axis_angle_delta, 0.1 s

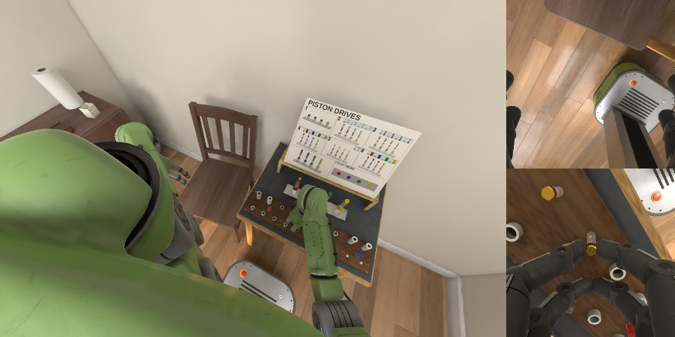R 387 -18 44, 0 0 -100, -83 56 0, 4, tips 19 -9 146, 18 11 146, -18 7 146, -18 -4 146. L 259 504 184, 0 0 -100, 51 -86 0, 126, tips 18 74 147, 18 -74 147, -18 -74 147, -18 74 147. Base. Camera 94 35 828, 49 26 -84, 47 -88 0

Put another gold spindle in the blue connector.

right position: 0.0 0.0 2.2; gripper: 0.0; thumb: 0.0 0.9 -0.4; index: 0.0 -1.4 -0.6; middle: 0.0 -1.1 -0.5; ring: 0.0 1.1 -0.6
left position: 0.0 0.0 0.0
base: 0.0 0.0 0.0
